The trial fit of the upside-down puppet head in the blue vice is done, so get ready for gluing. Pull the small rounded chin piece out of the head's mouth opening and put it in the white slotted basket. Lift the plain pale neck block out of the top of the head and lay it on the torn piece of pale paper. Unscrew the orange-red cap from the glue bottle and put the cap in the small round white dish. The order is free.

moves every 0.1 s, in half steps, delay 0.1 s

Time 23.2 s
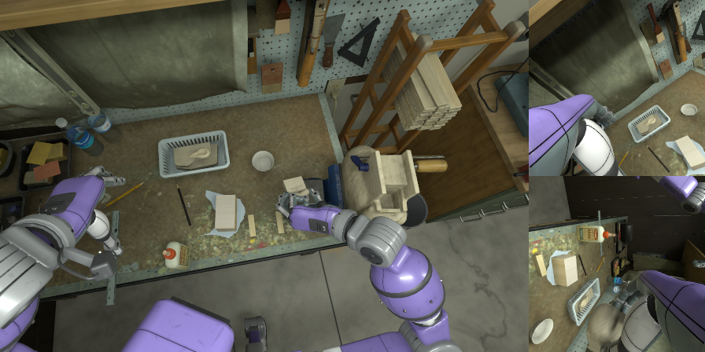C569 R513667303480556580404506472044t515514624i524574625m507573625r490542556e587677227 L441617277500600500518500402096t515512623i521394624m504394625r487393622e396619227

R396502541504488501500
R396504543504488499500
R401508544504490499500
R401514544504492501500
R402524545
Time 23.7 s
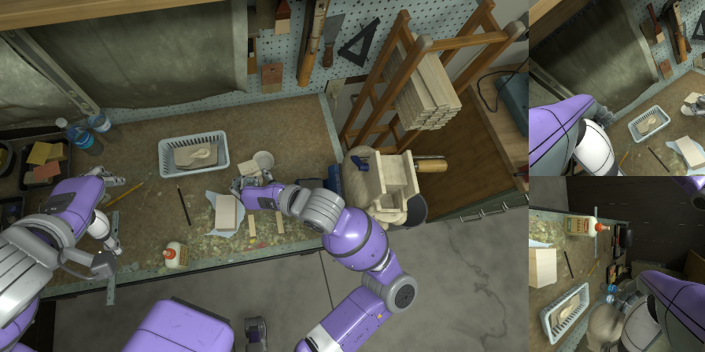C569 R488668313473554580407507464044t515514624i524574625m507573625r490542556e571683254 L441617277500600500518500402096t515512623i521394624m504394625r487393622e396619227

R403532549e437510561
R409540549503502501500
R416546549501506502500
R418554550499508503500
R421560551499510503500
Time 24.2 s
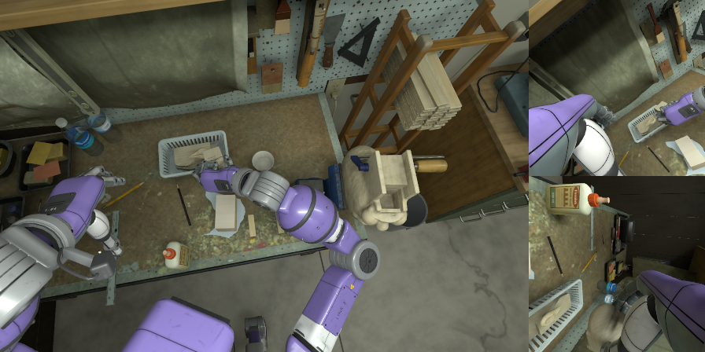C569 R464679327475554580406506467044t515514624i524574625m507573625r490542556e553686268 L441617277500600500518500402096t515512623i521394624m504394625r487393622e396619227

R421566551499512503500
R423564551499512503500
R423564551499512503500
R421566553499512503500
R421566553499512503500
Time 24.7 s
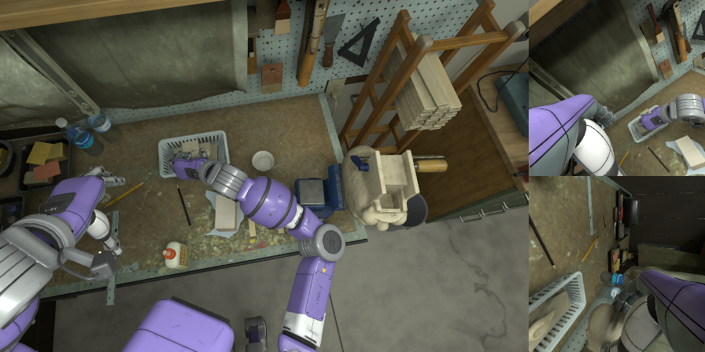C569 R442696341482555581403504477044t515514624i524574625m507573625r490542556e533693276 L441617277500600500518500402096t515512623i521394624m504394625r487393622e396619227

R426564549499510503500
R434572547499510503500
R449574541499508503500
R466578531498506501500e458524496
R481578524500504500500e473524495
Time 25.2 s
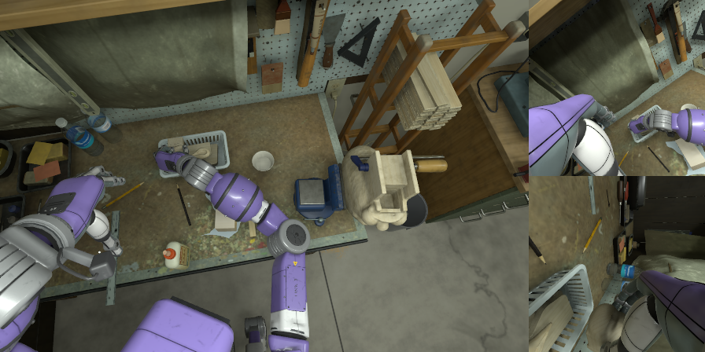C569 R426714352488557581401502484044t515514624i524574625m507573625r490542556e515699278 L441617277500600500518500402096t515512623i521394624m504394625r487393622e396619227

R493568517
R499550509
R502528506
hold
hold
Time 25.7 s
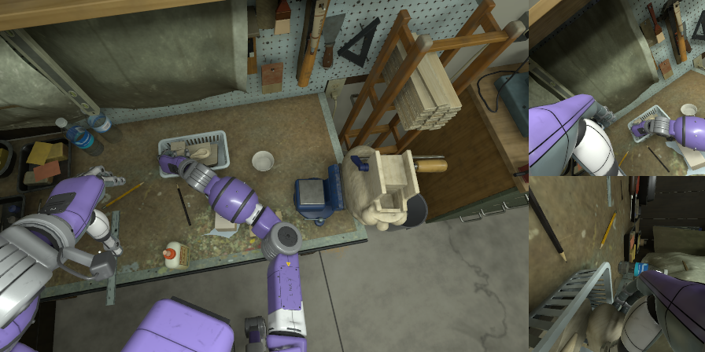C569 R425725354488556582401502485044t515514624i524574625m507573625r490542556e513704276 L441617277500600500518500402096t515512623i521394624m504394625r487393622e396619227

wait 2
R499508498
R497514497501500502500
R495518498
R497516499
R497510499
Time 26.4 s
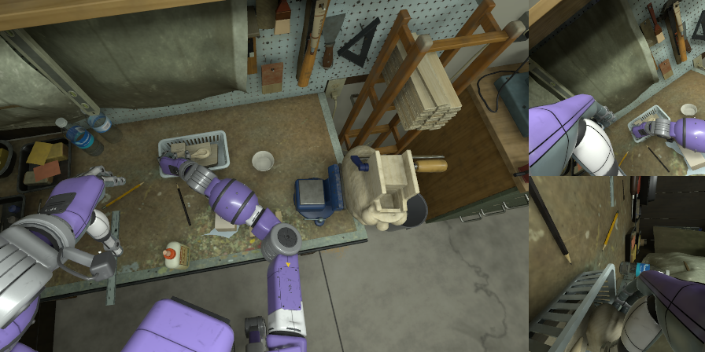C569 R424729354488556582401501485044t515514624i524574625m507573625r490542556e513706276 L441617277500600500518500402096t515512623i521394624m504394625r487393622e396619227

hold
Ri500491499m499490498r500501500
hold
Rt501514498i500494499m499492498
Rt501505499i499498499m500497499
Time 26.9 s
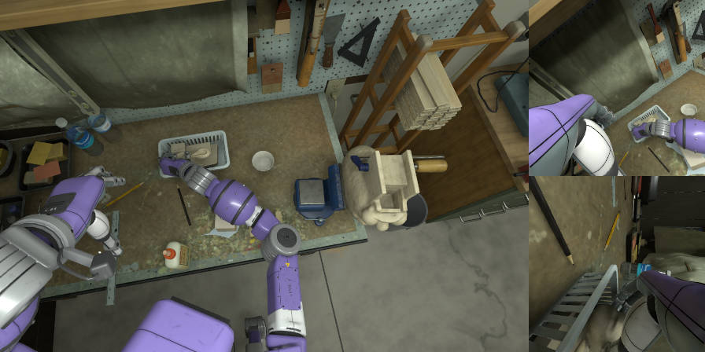C569 R424729354488556582401501485044t514514624i524574626m506573626r490543556e512706276 L441617277500600500518500402096t515512623i521394624m504394625r487393622e396619227

Rt500499500i499500500m501500500r500499500
Rt500499500i499502500m501502500
Rt500499500i500502500m500502500
Rt500498500i500503500m500503500
Rt500495500i500506500m500507500r500499502
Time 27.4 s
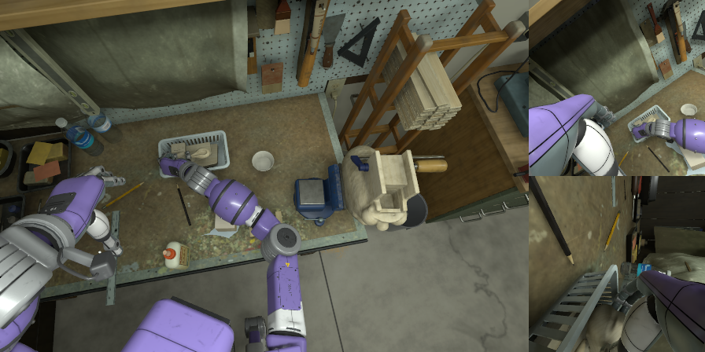C569 R424729354488556582401501485049t515511624i524577625m507575626r490542556e512706276 L441617277500600500518500402096t515512623i521394624m504394625r487393622e396619227

Rt500494500i500509500m500510499r500499505
Rt500497500i500507500r500499506
Rt501500500r500499506
R502498499r500499505
R501488497
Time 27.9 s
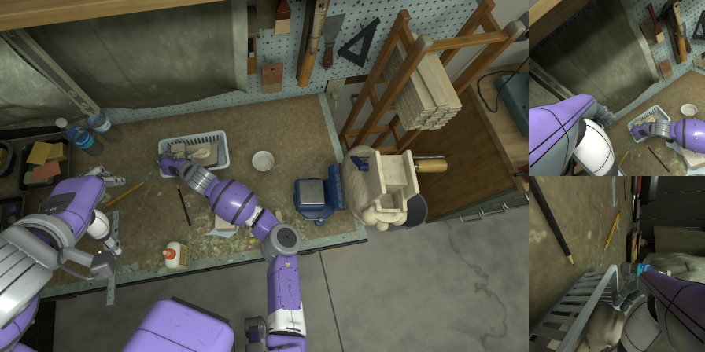C569 R424729354488556582401501485063t515507624i524585625m507585625r490540563e513706276 L441617277500600500518500402096t515512623i521394624m504394625r487393622e396619227

R501474497r500500502
R501462496
R502458493r500500501
R502460493
R501470496
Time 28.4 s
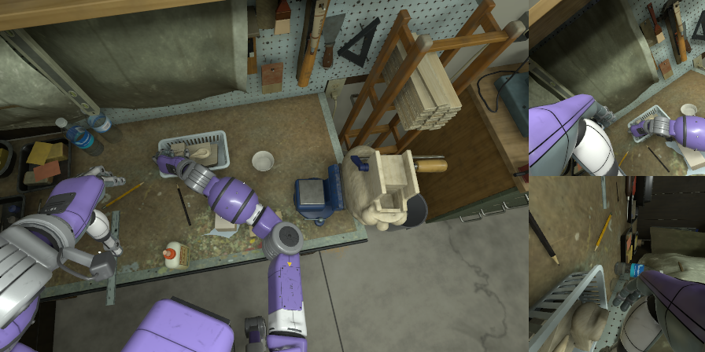C569 R425720352488556582401501485062t515508624i524585625m507585625r490540566e514702277 L441617277500600500518500402096t515512623i521394624m504394625r487393622e396619227

R499486498
hold
hold
hold
R500494500 L499496498
R500482500501500502500e496490495 L501484496e501484496
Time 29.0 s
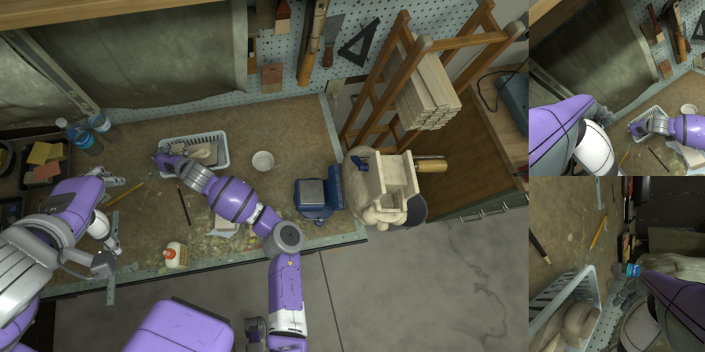C569 R425718352488556582401501485062t515508624i524585625m507585625r490540566e514701277 L441617277500600500518500402096t515512623i521394624m504394625r487393622e396619227

R500464500e492478490 L502466495502500499500e502468493
R500450500e490464489 L502454495503500501500e504458492
R500442500502500499500e490456489 L501446496e511454494
R500436500e489448487 L501440496e514452491
R500446500e489450487 L501448496502500499500e508454493
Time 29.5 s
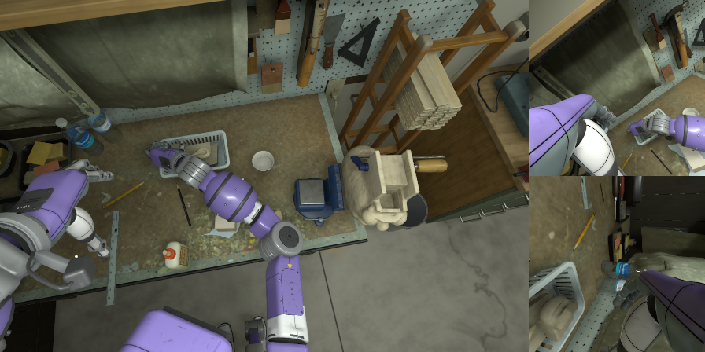C569 R424703352487555583401500484062t515508624i524585625m507585625r490540566e511691275 L442604275499600501518501402096t515512623i521394624m504394625r487393622e399608225

R502454499e490454484 L501454496e504460494
R500458500e490454482 L499458498e504462494
R500458500e489452481 L501460497e504462494
R500458500e486450479 L501462497e504462492
R499462498e483450476 L500462500e506464492
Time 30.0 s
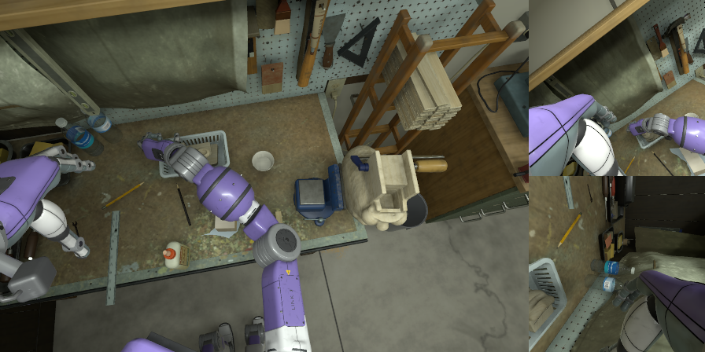C569 R425690352487555583401500484062t515508624i524585625m507585625r490540566e508678270 L442591274500600502518502402096t515512623i521394624m504394625r487393622e400597223

R499466498e480452473 L499462503e510466492
R500470500e474452469 L499466504e513472495
R501484502e466454463 L499478509498500501500e511478494
R499502503497500499500e462464465 L497494516e508486497
R500518500e474488480 L497508516497500499500
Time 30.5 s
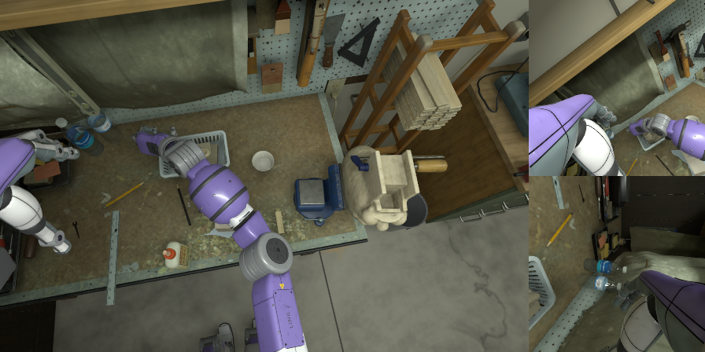C569 R425685352487556582401501484062t515508624i524585625m507585625r490540566e500665262 L442585276500600501518501402096t515512623i521394624m504394625r487393622e403590221

R500520500e492508496 L498510511497500499500
R501500504500502500500
R501488502
hold
Ri500501500
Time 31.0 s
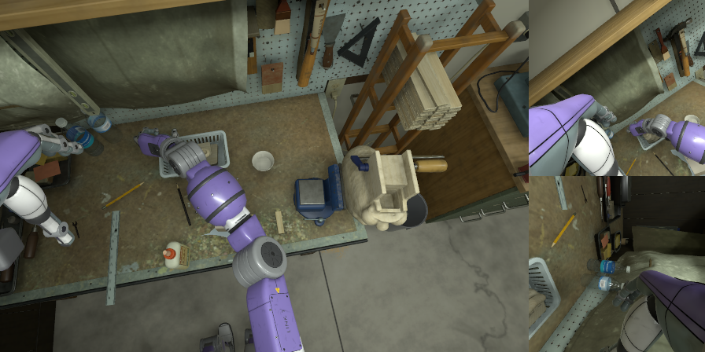C569 R425687352488556582401501485062t515508624i524585625m507585625r490540566e499666261 L442586277500600500518500402096t515512623i521394624m504394625r487393622e403591222

Rt499496501i498506501m499489497
Rt499489501i495513501m498471483
Rt500483499i494517498m499463465
Rt500485498i493513497m500472458
Rt501490498m501486471
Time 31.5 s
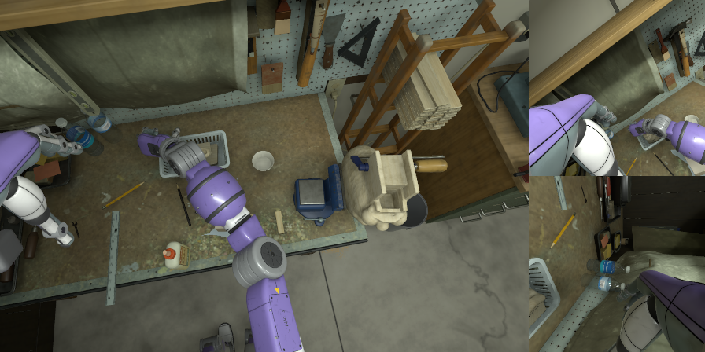C569 R425687352488556582401501485067t515492624i517601625m505548592r490540566e499666261 L441586277500600500518500402096t515512623i521394624m504394625r487393622e403591222

Ri498505498
Rm501498493
Rm501500495
R502498495497502503500t500505501i500495501 L496508499504502501500t500495501i500505501m500505500r500505500
R505500483488506508500t500510502i500489501 L489526500511508500500t500490501i500510501m500511500r500511500
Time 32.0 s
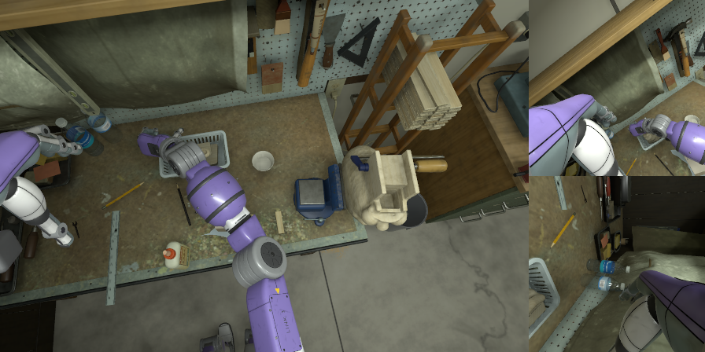C569 R425687352488557581401500486069t515489623i515602625m507543575r490540566e500667261 L441587277500600502518502402096t515511623i521396625m504395625r487394622e402591222

R509504471477512514500t500513501i500489500 L480550503520516502500t500489501i500512501m500512500r500512500e417542504
R514504457467516520500t500513500 L470572504528524501500t500494500i500505500m500505500r500505500e388562495
R519506447458520525500t500510500i500493499 L463592504534530501500t500495500i500504500m500505500r500505500
R520502444453524529500t499504500 L459604504543534502500t500491501i500505500m500503500
R522512441449526529500t500503500i500496500 L458612506545536501500t500498500i500501500m500501500r500501500
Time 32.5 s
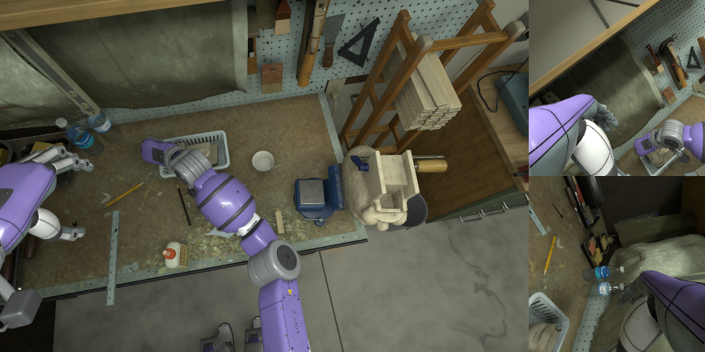C569 R429689339486577562403478505044t515506625i515587625m507544575r490540566e509675260 L433607280502596529496530405076t515498624i521408626m504407625r488407622e373610220

R524510441447526531500t500515500i500487500m500500498r500500498 L455616505545540501500t500494500i500502500m500502500r500501500
R524508441447526531500t500503500i499500500m499500500r500500501 L455614505546540503500t500502500i500499500m500501500r500501500
R524510441447526531500i500502500r500500501 L456616507547540502500t500502500e412626389
R525510438447526531500m500500501r500500501 L456614507547538502500e432606374
R524512436450524533500 L456614507547538502500
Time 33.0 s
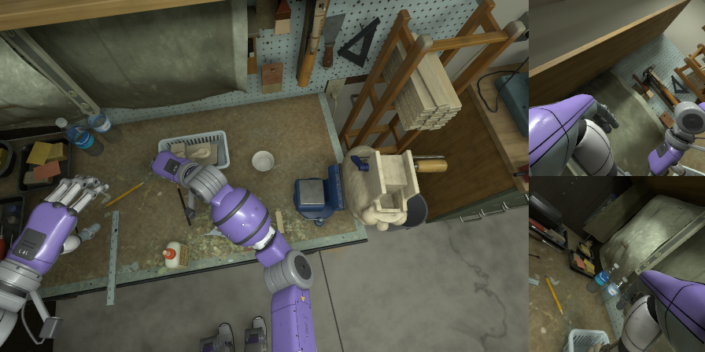C569 R435692320470592523420462546040t515509625i515585625m506544574r490540566e518686254 L421639283519572567462568437074t515497625i521409626m504408625r488408622e347644197

R525516438453524534500 L460612506544536504500
R519512447461520529500 L470592500534528505500
R514510457470514523500 L480574498528520507500
R512510462473512520500 L486570496526518508500
R513512459471514521500 L490572489524516513500
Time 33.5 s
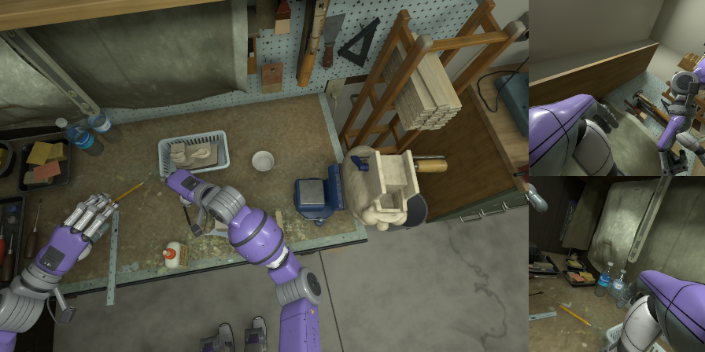C569 R438695307451587503436463568041t515509625i515585625m506544574r490540566e524698245 L416659284531553579448579468074t515498625i521408626m504408625r488408622e344659179

R512510457472514523500 L497572480523512517500
R514512455475514524500 L502572476523510522500
R515514448470516528500 L510580467525508527500
R518518436463522534500 L522588450530504538500
R519520428459524540500 L536594434534500547500
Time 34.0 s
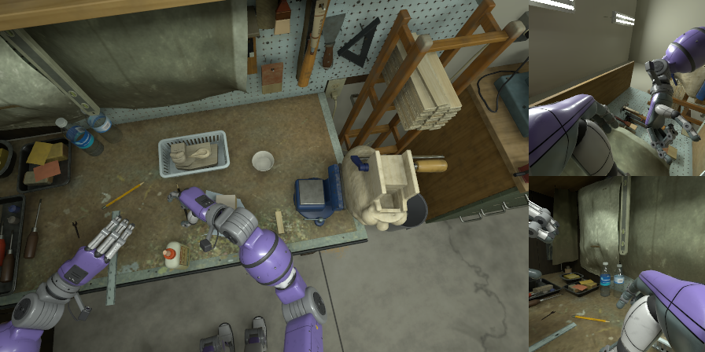C569 R442698293430571490458471586041t515509625i515585625m506544574r490540566e528711230 L417679275528539588428569492074t515498625i521408626m504408625r488408622e348675169

R518520426457524541500 L542590426533496552500
R518522426457524541500 L545590423532494554500
R517522428460522537500 L545588423533494556500
R513516440468518530500 L544586427532494554500
R508512457476514523500e512512432 L544588427529494553500
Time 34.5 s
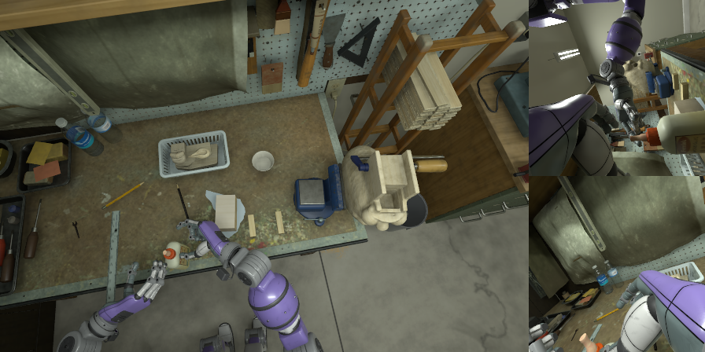C569 R445702273407535488486496599041t515509625i515585625m506544574r490540566e528722200 L429704254507515599402522503074t515498625i521408626m504408625r488408622e359690149

R505510473484508514500e523502462 L541590443527494546500
R504504488e515500488 L529590479520496533500
R501500497e504500499 L518582509511498519500
R498502501500500500500e502500499 L506560523503500508500
R498500501 L500532519499500503500
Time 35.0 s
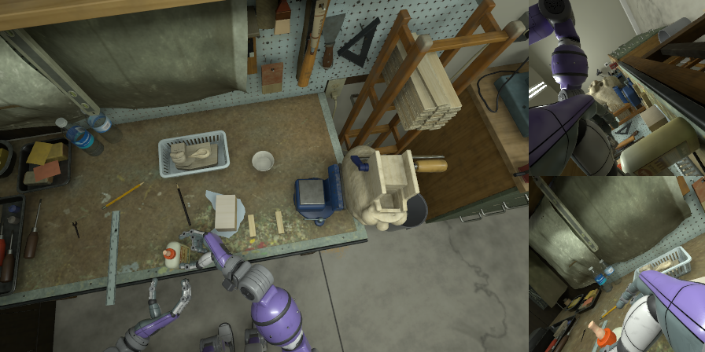C569 R446703271406531489488500599041t515509625i515585625m506544574r490540566e531723195 L434722251502503600400500502074t515498625i521408626m504408625r488408622e375703140

L500516511
hold
L500500500
hold
L501502508t500496500i500504500m500505500r500505500
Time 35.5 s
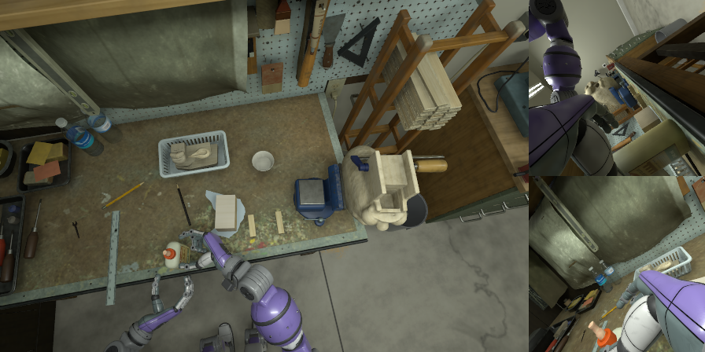C569 R446703271406531489488500599041t515509625i515585625m506544574r490540566e531723195 L434724252502504600400500502074t515498625i521408626m504408625r488408622e376704141

L500506525500498500500
L500510542500494500500i500504500m500505500r500505500
L500514555500494500500t500497500i500504500m500505500r500505500
L501516557499494498500t500497500i500504500m500505500r500505500
L500512547499494498500t500497500i500504500m500505500r500505500
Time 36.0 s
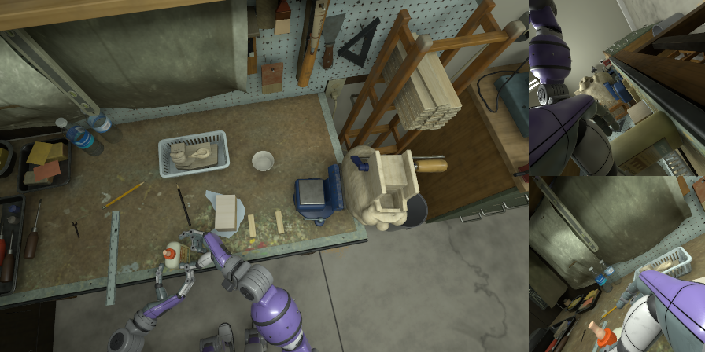C569 R446703271406531489488500599041t515509625i515585625m506544574r490540566e531723195 L434727263498503600400500498062t515493625i521415626m504416625r488416622e378709151

L501508532t500496500i500505500m500505500r500505500
L501504515i500505500m500505500r500505500
Lt500496500i500505500m500505500r500505500
Lt500496500i500505500m500505500r500505500
Lt500496500i500505500m500505500r500505500
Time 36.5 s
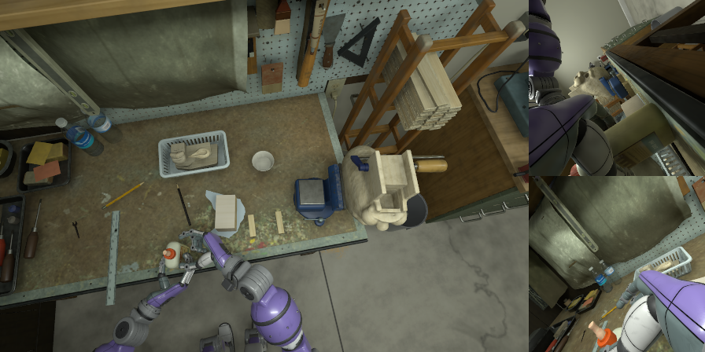C569 R446703271406531489488500599041t515509625i515585625m506544574r490540566e531723195 L434728268496504600400501496050t515488625i521422626m504424625r488423622e379711154

Lt500496500i500505500m500505500r500505500
Lt500496500i500506500m500505500r500505500
Lt500495500i500506500m500505500r500505500
Lt500495500i500506500m500505500r500505500
Lt500495500i500506500m500505500r500505500
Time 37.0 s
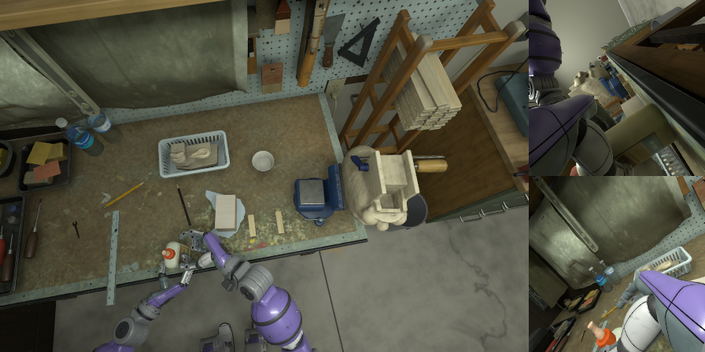C569 R446703271406531489488500599041t515509625i515585625m506544574r490540566e531723195 L435728268496504600400501496034t515481625i521431626m504432626r488432622e378711154

Lt500495500i500506500m500506500r500505500
Lt500491499i500505499m500502499r500505500
Lt502470491i500515495m500507497
Lt505452478i499525489m500512494r500507498
Lt506447472i499529487m501515493r501509497
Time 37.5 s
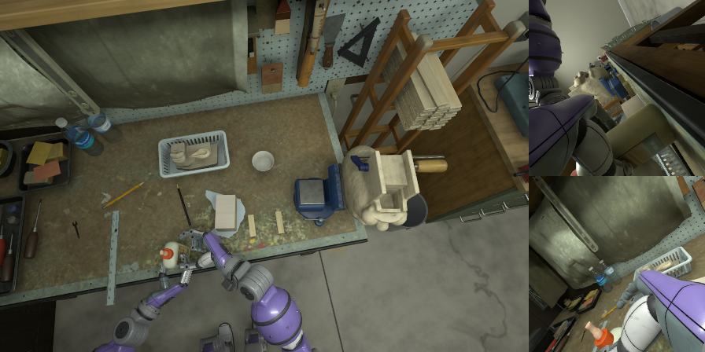C569 R446703271406531489488500599041t515509625i515585625m506544574r490540566e531723195 L434728268496504600400500496029t516478624i520433625m504434625r487434622e378711154

Lt507447472i499531486m501518493
Lt506448472i500532486r501510497
hold
hold
R487506498t500505500i500495500
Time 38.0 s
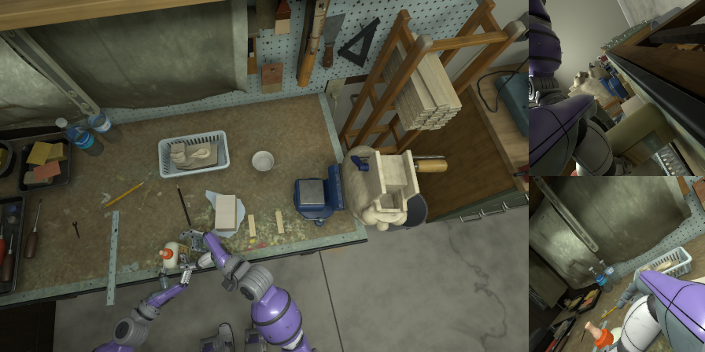C569 R446703271406531489488500599041t515509625i515585625m506544574r490540566e531723195 L434728268496504600400500496029t516478624i520434625m504434625r487435622e378710154

R471514495499498498500
R462518494501498496500t500505500i500495500e484502508
R460518495501500496500t500504500i500495500e495500515
R458520496501500496500i500495500e498498518
R460522495499498496500t500503500i500495500e494498519
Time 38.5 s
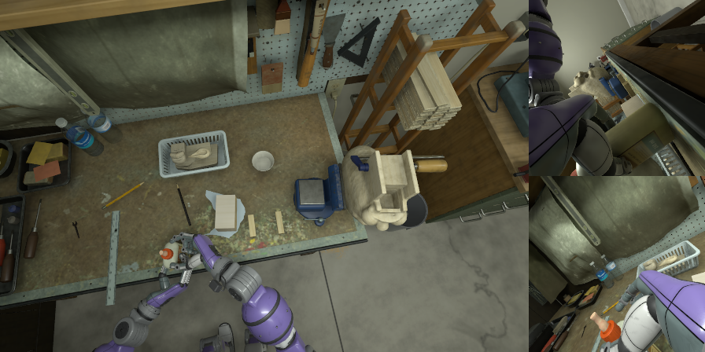C569 R436708270407533488487500599030t515515625i515577625m506544574r490540566e528723198 L435728268496504600400500496029t516478624i521434625m504434625r487435622e378711154

R464518496499498496500t500504500i500495500e489500512
R471514495t500504500i500495500e491500510
R484506497501500497500t500504500i500495500e498500507
Rt500505500i500495500e501500504
Rt500505500i500495500
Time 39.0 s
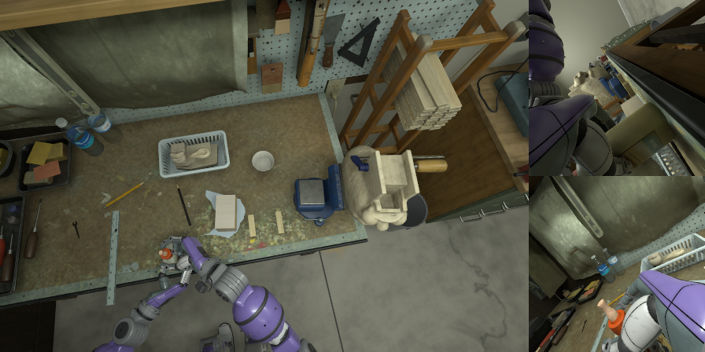C569 R431711269408536487486501599021t515520625i515570625m506544574r490540566e527723200 L434728268496504600400500496029t516478624i520434625m504434625r487435622e378711154

Rt500505500i500495500
Rt500505500i500495500
Rt500505500i500495500
Rt500505500i500495500
Rt500505500i500495500
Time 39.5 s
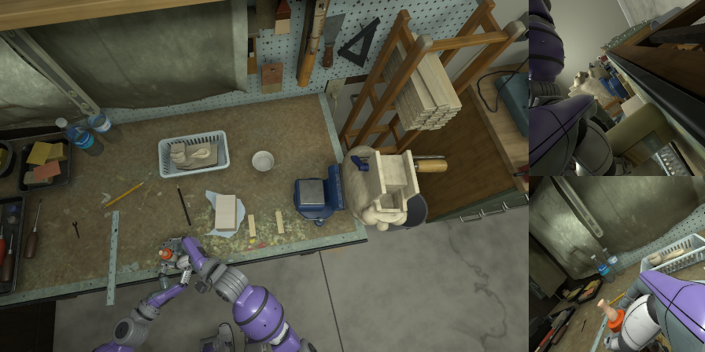C569 R431711269408536487486501599010t515529625i516563626m506544574r490540566e527723200 L434728268496504600400500496029t516478624i520434625m504434625r487435622e378711154

Rt500505500i500499500
Rt500503500
Rt501520493i503479492m500500499r500500499
Rt505538481i508461479m500500497r500500497
Rt508549469i512452466
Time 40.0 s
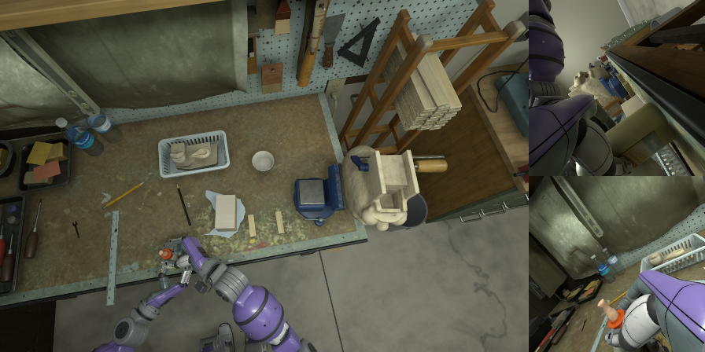C569 R430711269408536487486501599003t516533624i516558624m506544572r490540564e527723200 L435728268496503600400500496029t516478624i521434625m504434626r487435622e378711154

Rt507548469i511455467m500500497r500500497
Ri510457469m500500497r500500497
Rm500500498
R503498501500500500500t505543472i510456468m500500498r500500497 Lt505448472r501511496
R501498502498490501500t505542473i510455468m500500498r500501497
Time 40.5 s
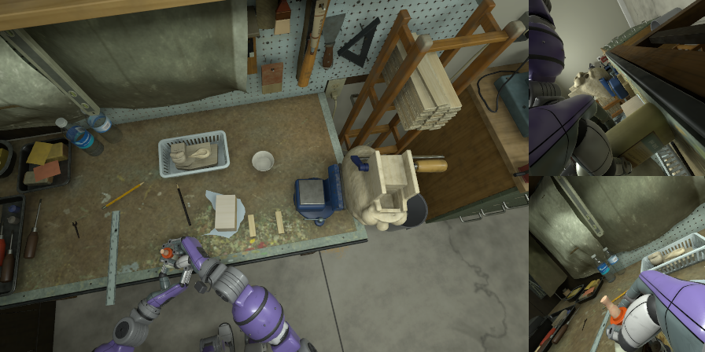C569 R430711269408536486485501599001t517537622i516559624m506547567r490540561e527723201 L435728268497504600400500497029t515478624i521434625m504434626r487434622e378710155

R501498504498480501500
R504498505500476500500m500499498r500501497
R504498505500474500500
R501498504498470501500
R502498506498470501500i510457470m500498499r500501499
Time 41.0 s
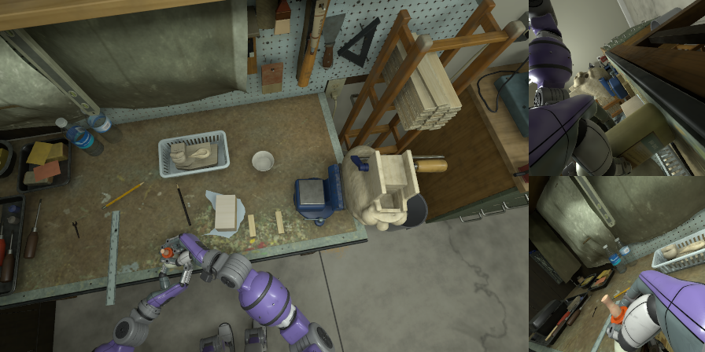C569 R430711268413535466464502593000t517538622i517557623m507547563r490541557e534718214 L435728268496504600400500496029t515477624i521433625m504434626r487434622e378710155

R504498505499468498500
R504498505499466498500 L499500498500500500500
R502498506498466501500
R501498504498466501500
R501498504497464499500 Lt506449474m501519491r502514495
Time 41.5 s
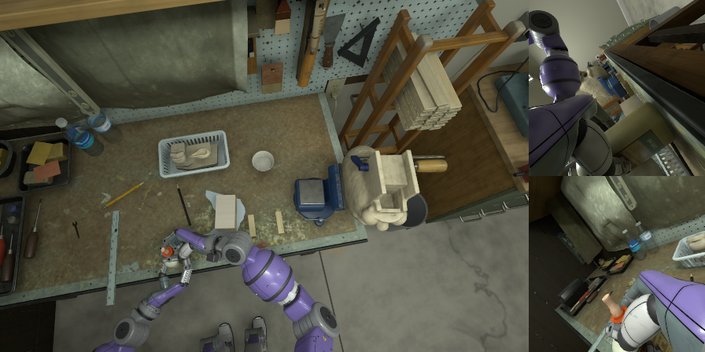C569 R431711268427535441438503578000t519539622i517556622m507546561r490542555e534712226 L434728268495504600400500495029t514476624i521433626m504433627r487433623e378710155

R499498504496464499500
R499498503496464501500
R498498501496462501500
R498498501496462501500t501539474r500502502
R498498501494462502500
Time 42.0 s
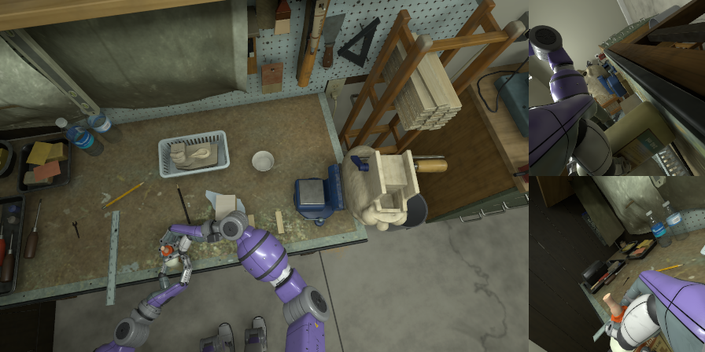C569 R431711268446535424420504559000t520540622i517556622m507546560r490542553e527706236 L434727268494504600400500494029t514476624i521432626m505432627r488432623e378711155

R498500501494462502500
R497500499494462502500 L503504497
R497500499496464499500t499538475 Lt507450474i499534485m500521490r501515494
R497500497494464500500
R497500497494464502500
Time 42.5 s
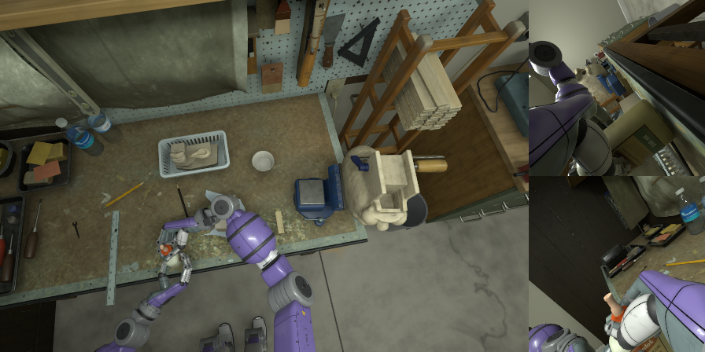C569 R432711268467534412407505536000t521540622i517557623m507546560r490542552e516699245 L434727268492504600400500492029t514476624i521432626m505432627r488432623e379711154

R497500497494466502500
R497500497494476500500
hold
Rt498539474i509457470
hold
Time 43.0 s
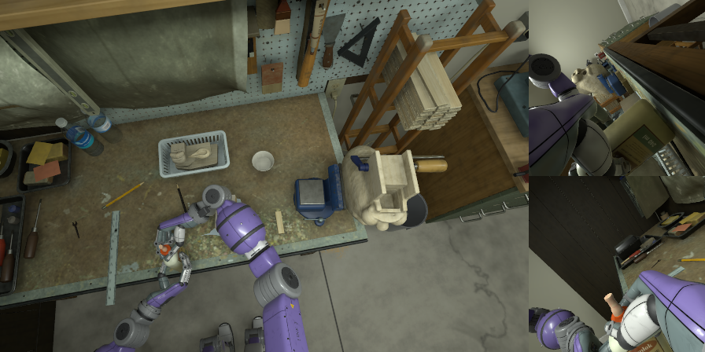C569 R432710268479533408403505524000t520540622i517556622m507546560r490542552e510695248 L434727268493504600400500493029t514477624i521433626m505433627r488433623e379711154

R499502496496492501500
R499502496502486499500
R500502494508480497500
R500502494510478499500
R501502496512478498500
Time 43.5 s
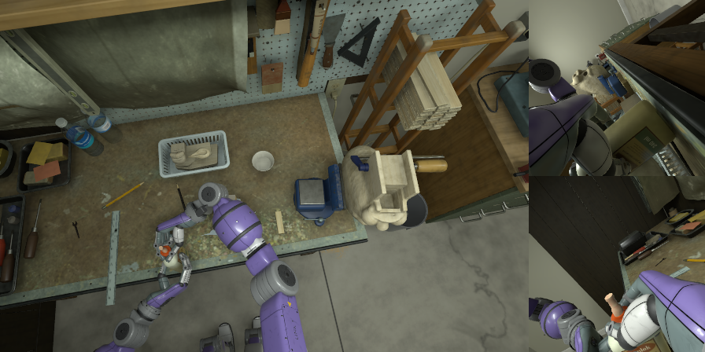C569 R432711267489539409401505514000t519539622i518555622m507546561r490543555e507692250 L434727268494504600400500494029t515478624i521434626m505434626r488435622e378711154

R501502497512478498500 Lt507447473i499531486m500518491r500511496
R501502497510478499500
R502500499506480500500
R502500499504482501500
R502500499502488499500
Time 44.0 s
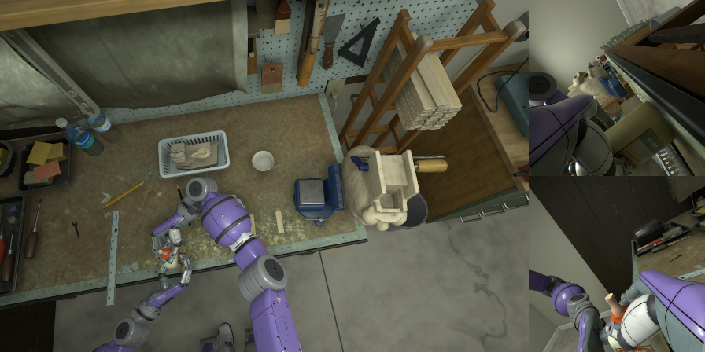C569 R433711266505546411400505496000t519539622i518555622m507546561r490544556e499685253 L434728268496503600400500496029t515478624i520434626m504435625r487435621e378711154

hold
hold
Rt497531482i505467480m500499501
Rt498512495i501487495m500500501
Rt500499500i500501500 Lm501517492r501509497
